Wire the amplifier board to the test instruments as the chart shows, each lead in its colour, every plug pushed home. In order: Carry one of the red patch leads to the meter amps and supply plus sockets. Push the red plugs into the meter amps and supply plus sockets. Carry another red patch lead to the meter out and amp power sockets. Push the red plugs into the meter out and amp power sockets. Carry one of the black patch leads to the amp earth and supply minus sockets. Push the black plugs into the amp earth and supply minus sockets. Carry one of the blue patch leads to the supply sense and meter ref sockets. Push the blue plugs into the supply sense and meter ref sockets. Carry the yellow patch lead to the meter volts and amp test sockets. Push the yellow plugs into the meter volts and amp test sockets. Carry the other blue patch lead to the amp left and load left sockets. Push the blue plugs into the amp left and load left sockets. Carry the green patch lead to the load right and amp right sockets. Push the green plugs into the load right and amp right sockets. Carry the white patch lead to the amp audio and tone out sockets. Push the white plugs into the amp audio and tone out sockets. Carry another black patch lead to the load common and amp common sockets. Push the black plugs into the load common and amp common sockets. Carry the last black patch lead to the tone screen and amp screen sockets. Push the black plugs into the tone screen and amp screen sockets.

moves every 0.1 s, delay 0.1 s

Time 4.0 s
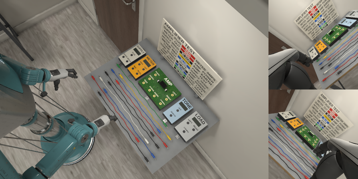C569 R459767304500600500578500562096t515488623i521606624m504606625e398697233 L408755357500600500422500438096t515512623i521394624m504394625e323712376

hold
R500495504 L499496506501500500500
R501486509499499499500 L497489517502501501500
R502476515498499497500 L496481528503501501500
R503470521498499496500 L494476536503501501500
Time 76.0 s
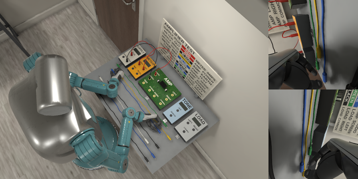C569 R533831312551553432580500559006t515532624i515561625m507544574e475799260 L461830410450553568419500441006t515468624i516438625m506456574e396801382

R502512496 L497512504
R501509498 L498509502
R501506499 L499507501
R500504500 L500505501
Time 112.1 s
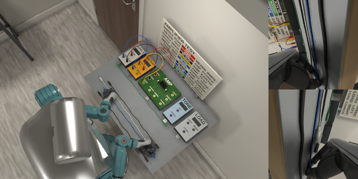C569 R524836274551553432580499560000t514536625i515559627m506543574e471804220 L450836375450553569419500441001t515465624i516442626m506456575e383801341

Rt502514495i503486494m500500497 Lt501487496i502514495m500500497
Rt502514495i503485494m500500497 Lt501487496i502514495m500500497
Rm500500497 Lm500500497
Rm500500497 Lm500500497
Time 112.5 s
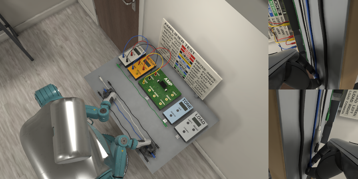C569 R524836274551553432580499560000t515538624i516559626m507544569e471804220 L449836375450553569419500441000t515464624i516443626m506456570e383801341

Rt501513496m500500497 Lm500500497
hold
R500500501500500501500m500500497 L500500500m500500497
R502493502502500502500 L503493501498500499500
R505484504504500503500t502513495i502485495m500500497 L507484503496500497500m500500497
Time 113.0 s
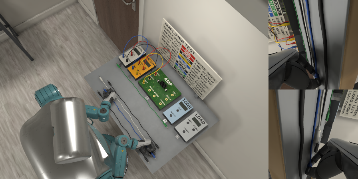C569 R524836274551553432580500560000t515537624i516558626m507544567e471804220 L449836375450553569419500441000t515464624i516443626m506456567e383801341

R512474508507501505500t502510497i501489497 L514474508493499495500t502492498i502510497m500500497
R519468512510502508500t501508497i501490497m500501498 L522468512490499493500t501495499i501507498m500499498
R525467516512503510500t501510497i501489497 L530466515487498491500t501493498i501508497
R529468519513504510500t501511496i502488496e521500527 L534467517486498490500t501491497i502509497e535501511
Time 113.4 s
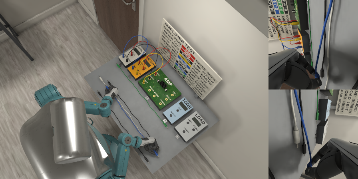C569 R528826277545564438581500559000t515537624i516558626m507544564e473804223 L455826378454563562419500441001t515465624i516443626m507456563e387802343

R531470520514505510500t501513496i502487496 L535471517486498490500t500492498i501507498e539500512
R532473520514505510500t501509497i501491497 L534474516486498490500t501494498i501506498e540498510
R531476520514506510500t501507498i501493498 L532476514485497491500m500500501
R530478519514506510500m500500501 L531477513485496491500
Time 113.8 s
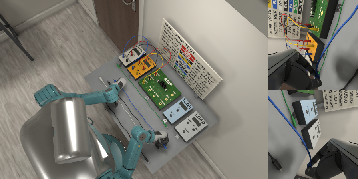C569 R542813287528583451585502552000t515537624i516558626m507545563e485802240 L472813385464583543422498438001t515465624i516443626m507455563e407801348

R529480518514507510500 L528480510486496491500t500494498
R529481518513507510500m500500502e527485528 L526482507486496491500
R527483517513508510500e531483521 L523483505486495492500
R525484514513508510500t501508498i501492497e527484519 L522484503486494492500
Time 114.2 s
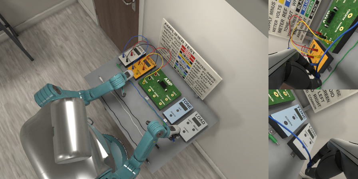C569 R553806295512593465589506545000t515536624i516558626m507545564e492798251 L483806388472593524425495434001t515465624i516443626m507455564e419799349

R523486513513508509500t501509497i501490497m500500499e523485516 L520486499486495492500e524489505
R521488512514508509500t501508498i501492498e522485510 L518488496486495492500e518489509
R518489510514508509500e521486505 L518489493486495492500e514490509
R515491508514508509500t501509497i501490496e518489502 L518491491485495491500e512492507
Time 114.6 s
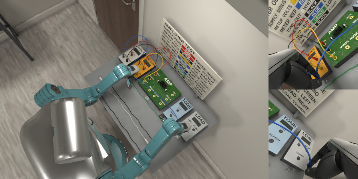C569 R563799302492599486593512534000t515536625i516558626m507545564e506790258 L493799386484599499430488430001t515465624i516443626m507455564e432793352

R513493507514507509500t501508498i501492497e515491500 L519492489485496491500e510493504
R512494507515507509500t501507498e513492497 L520494487486496491500e509494503
R512494507515507508500i501493498m500500501e512494495 L526495485486497491500e508493504
R513496507515505507500e510496494 L533496484486498490500t501493498i501507498m500501501e509492507
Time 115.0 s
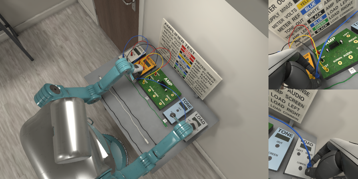C569 R568796306479598506594518528000t515536625i516558626m507545564e510787258 L501796381496598480432482429001t515465624i516443626m507455564e435791353

R513498508515504506500e509497493 L541497486487500490500e510488512
R513499509514502505500e509497491 L548499490489501490500t501492498i501508498e512484516
R513500510512500503500e509496490 L551501493491503491500t501490498i501510497m500499499e513480519
R514502510510499501500t501508498i501492498e509497490 L552502495493504491500t501489497i502511496m500499498e515477519
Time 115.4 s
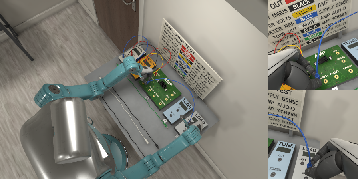C569 R573795311471592527594522527000t515536625i516558626m507545565e515785255 L519795375509592461430478432000t515465624i516443626m507456565e440785358

R513504511510497500500e508497489 L552504496495505491500t501488496i502513495e517474518
R512507510509495499500t501509497i501491497e507498487 L551508496497506491500t501487496i502514495e518472514
R511513509509493496500t501510497i502489497m500500499e505501485 L549514494499508490500e520475505
R509520508509492493500t501511496i502488496e501505483 L546520492501510488500
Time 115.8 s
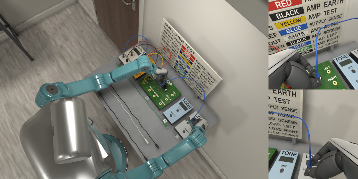C569 R579797316469586540592517535000t515537625i516558626m507545565e519783249 L544797372516586452421482441000t515464624i516443626m507455563e450771366

R505530506508491492500t501512496i502487495m500500498 L535529490503510488500
R502536503507491492500t501514496i502486495 L523535490504509489500
R500534502505494493500t502515495 L512535493503506492500e504500494
R500526500503497496500 L505528497503503495500e500501499
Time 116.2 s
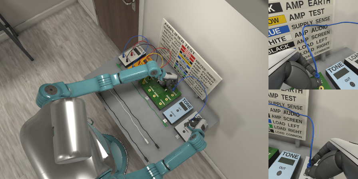C569 R581808319472585545588505547000t515537625i516558626m507545563e517786244 L557808368522585452413495452000t515464624i516443626m507455563e455768361

R500515500501499498500t501512496i502487496 L501517501502500497500e498502500
Rt501508497i502491497 L500506500t501489496i502511496
Rt501506498i501492497m500500501 Lt500493498i501507498
Lt500494498i501506498
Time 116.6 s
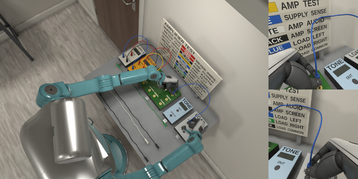C569 R581815319474585546587500550000t515537625i516558626m507545563e515788243 L559815367525585453412500453000t515464624i516443626m507455563e455768361

Ri501493498m500500502 Lm500500501
R500501500 Lt501494498
R499503499500500499500 L499503500
R499506499501500499500 L499507499501501499500
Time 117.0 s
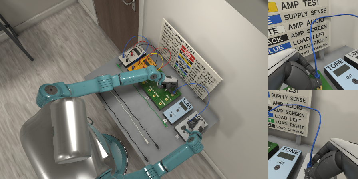C569 R581815319474585546587500549000t515536625i516558626m507545565e515788243 L559815367525585453412500453001t515465624i516442626m507455564e455768361

R499506499501500499500 L500508499
R500506500 L501506500e500498502
R500506500 L500505500e500498502
R500505500 L499506501e500499500
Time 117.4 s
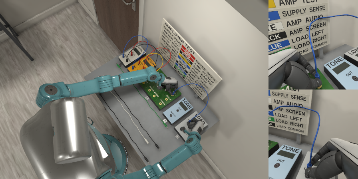C569 R581818319475585547587498549000t515536624i516558626m507545565e514790243 L558818367525585454411501454001t515465624i516443626m507455564e455768361

R500503500
hold
hold
R500504500t500509497i501491497 L501504499t500492498i501508498m500501501
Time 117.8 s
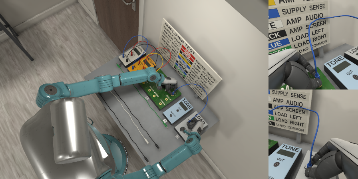C569 R581819319475585547587498549000t515536624i516558626m507545565e514790243 L558819367525585454411501454001t516465624i516443626m507455564e455768361

R500507500t501511496i502489496m500500499 L501507499t501490497i502510497m500501500
R499507500t501512496i502487495 L500507500t501488496i502513495m500500499
R499506500t501514496i503485495 L499506501t501486495i503515494e500499502
Rt501516495i503483494m500500499 Lt501484494i503517493e499499503
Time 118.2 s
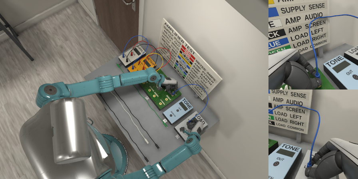C569 R581820319475585547587498549000t516537624i516558626m507545564e513790243 L559820367526585454411502454000t516464624i516443626m507456564e456767360

R500503500t501519493i503481493 Lt501482493i503519493
Rt501521492i503479491 Lt501480492i503521491m500500499
Rt501523491i503477490 Lt501479491i503522490
hold
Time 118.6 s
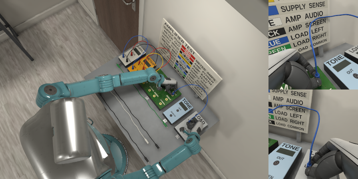C569 R581821319475585547587498549000t516537624i516558626m507545563e513790243 L558821367526585454411502454000t516463624i516443626m507455563e456767361

Rt501517493i503483493 Lt501484494i502517493
R500501500t500506498i500494498 Lt500495499i498507498
R500499500t500499500i499500500 L500499500t501501500i499500500
R500493501499500501500t500499500i499501500 L500492500500500501500t501501500i500499500
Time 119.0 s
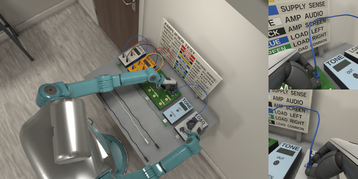C569 R581821319475585547587498549000t516537624i517558626m507545563e513790243 L558821367526585454411501454000t515464624i516443626m507455563e456767361

R501487502499500502500t500498500i499501500 L501486499499500501500t501502500i500498500
R501488502t500498500i499502500 L502488499t500502500i499498499
Rt500496500i499504499m500500502 Lt500503500i499497499
Rm500499505 L500500500i499496500m500502503
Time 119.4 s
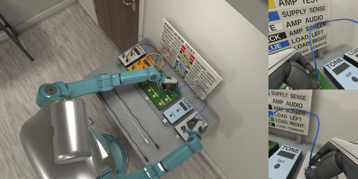C569 R581817319474585546587500549003t515534625i516560626m507545563e515789244 L559817367525585453411500454003t516466624i516440626m507455563e456767362

Ri500502500m500499504 Lm500501507
Rt500504500i500496500m499499509 Lt500498500i501503500m499500511
Rt500506500 Lt500496501i501507500
Rt500506500i501494500
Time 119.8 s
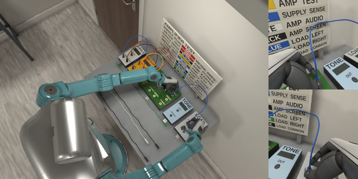C569 R581817319474585546587500549006t515532625i515563626m507543569e515789244 L559817367525585453411500454006t515468624i515437626m507457570e456767362

Rt500506500i501494500 Lt500496500i501506500
Rt500505500i501494500 Lt500494500i501506500
Rt500502499i500498499 Li500502499
Rt501506498i501494498m500500499 Lt500496499i500505498
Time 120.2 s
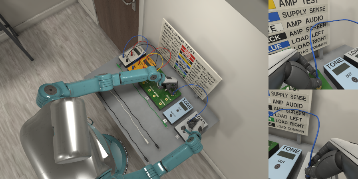C569 R581817319474585546587500549000t515537625i516557626m506543575e515789244 L559817367525585453411500454000t515464625i517444627m506456574e456767362

Rt501509497i501492497m500500497 Lt500493497i501508497m500500497
R500501500t501509497i502491497 Lt500494497
R500506499t500508498i501493498m500500497 L499506501t500492497i501509497m501500497
R500511499t500505498i500495498m500500497 L499511501t500494498i501507498m501500497
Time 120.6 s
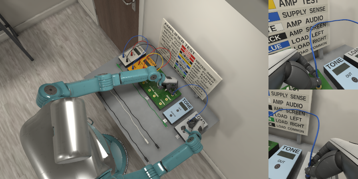C569 R581817319474585546587500549000t515538625i516556626m506543572e515789244 L559817367525585453411500454000t515463625i516445626m506456572e456767362

R500514499m500500497 L499514500m500500497
R500515499t500506498i501493498m500500497 L498515500t500493498i501508498m500500497
R499515498t499508498i501493498m500500497 L497515500t499492498m500500497
R499513498m500500497 Li501508497m500500497e498501503
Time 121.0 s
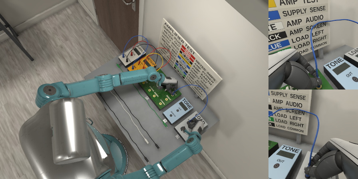C569 R581818319474584547587499549000t517538624i516555625m506544569e514789243 L558819367526584453411501454000t516464624i516446626m506456568e456766361

R499510498m500501498 L497511500
hold
hold
R499505499 L499506500m500500501
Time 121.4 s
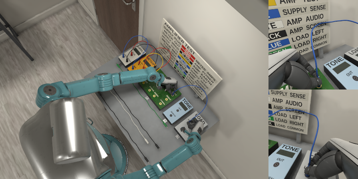C569 R581819318474584547587499549000t517538625i516555625m506545566e514789243 L558819367526584453411502454000t516463625i516446626m506456566e456766362

R500501500t498505498i500496498m500500502 L500501500t499495498i501505498m500500502
R500500500t498498499i500502499m500499505 L500500500t499501499i500498499m500499504
R500499499t498495500i499506500m500500505 L499499500t499504500i499493500m500499504
R499493495499500499500t498494500i499506500m500499506 L494493503501500501500t499504500i499493500m500499504
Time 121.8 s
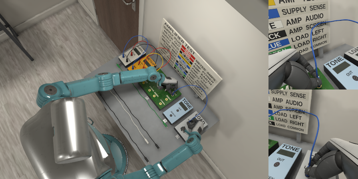C569 R581819318474585546587500550000t516537624i516557625m506544569e514789243 L559819367525585453411500454000t516464624i516444625m506455569e456766363

R498486491498499498500i499505500 L488486505502500501500t499504500i499493500
R492481488497496496500t500498500i500502500m500500502 L476481507505503499500t500502500i500497500m500500502
R486480487496493493500m500500501 L466481507508506497500i500499500
R481483489496491490500 L460483507510508495500i500501500m500501501
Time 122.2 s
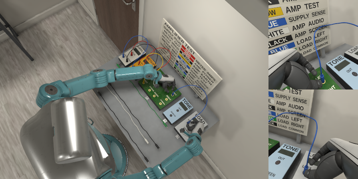C569 R579813314476587542585498553006t515532624i516562625m506544574e514790240 L551813370524587457410503456007t515468624i516438625m506455572e448770370

R479486491496489488500 L458486506510511493500
R478490494497488487500 L458490507511512491500m500501501
R478493496497488487500 L459493508511512491500
R477495498496489486500 L458495510511511492500m500501501
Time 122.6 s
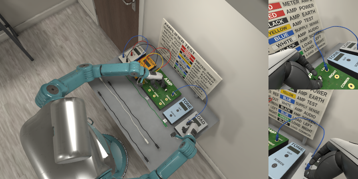C569 R570807310487593535574486566006t515532624i516562625m506544575e511792232 L533807373528591469406520472006t515468624i516439625m506456573e427776381

R477497498496490485500 L457497512512509492500
R477499500494492485500 L457499515514506493500
R478501503493494485500 L457501518515503496500
R479504505491496485500 L460503520516499499500
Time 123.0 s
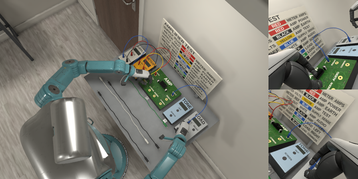C569 R561806310505596526560476576006t515532624i516562625m506544575e506795226 L515806379535592484407534488006t515468624i516439625m507456574e406776387

R481505506490499486500 L464505521517496501500
R484506507490501487500 L469505521516494503500
R486506508490502488500 L473506520515492505500
R488507508489502489500 L477507519515491507500
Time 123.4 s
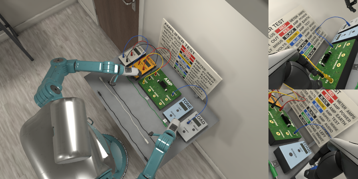C569 R554808312525596513554475581006t515532624i516562625m506544575e502797226 L500808389533594509407534490006t515468624i516439625m507456574e390774388

R490508508489503490500 L479507519515491507500
R491508508489503491500 L481508518515491508500
R491508509489503491500 L483509517514491509500
R492509509489504491500e499499515 L485509517513491509500
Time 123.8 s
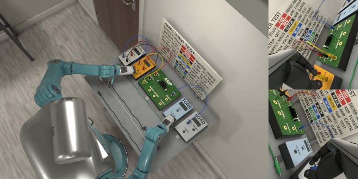C569 R550811314539592496554481582006t515532624i516562625m506544575e498799232 L490811398520592533405526484006t515468624i516439625m507456574e385775387

R493510509489504492500e506496513 L486510517513491510500
R493510508488503492500e510495513 L486511517514491510500
R493511508488503492500e510495514 L486511517514492510500
R494512508488503492500e504496516 L487512517513493511500
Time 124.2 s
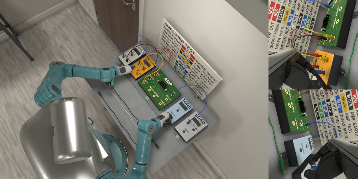C569 R547815317550584479556488582006t515532624i516562625m506544575e500798238 L483815406502585552405517475006t515468624i516439625m507456574e387777385

R494513508488502491500e498498517 L487513517513493511500
R494516508488501491500 L487516517514493511500
R494518508488501491500 L487518517514494511500
R493520507488500490500 L487520516514496511500e507505496
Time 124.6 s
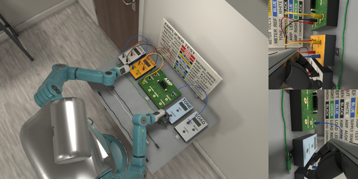C569 R545821320559571463558495581006t515532624i516562625m506544575e500797245 L477821414483572567405507468006t515468624i516439625m507456574e390780383

R493521506488499490500 L487522515513498510500
R495520504490498491500 L490520511512500507500
R496517503493498493500 L493517506509500505500
R498510501 L496510502505500503500
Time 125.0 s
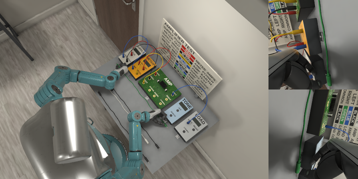C569 R543829322569555453556500583006t515532624i516562625m506544575e497796252 L472829420472555579406501466006t515469624i516439625m507456574e392783381

hold
R500501499500500500500
hold
R500501500 L500501500
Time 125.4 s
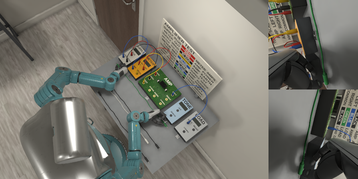C569 R543831322570553453556500583006t515532624i516562625m506544575e496796252 L471830421471553580406500466006t515468624i516439625m507456574e392784380

R500506499500502500500 L498506501500497500500
R501511497500505500500 L497511502499494500500
R501511496500507500500 L497510502499494500500
R500506498500508500500 L497506501500494500500
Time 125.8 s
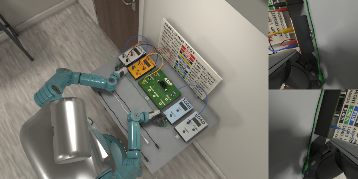C569 R543833321568553449560500580006t515532624i516562625m506543574e495796254 L470833421467553578408500461006t515468624i516439625m507457574e393785378

R500504498499510500500e500495515 L497505500500493501500
R498501499500511500500e504492517 L498502500500492501500
R497501498500512500500e505491517 L498500498500491500500
R497500498500511501500e504490517 L497500498500491500500
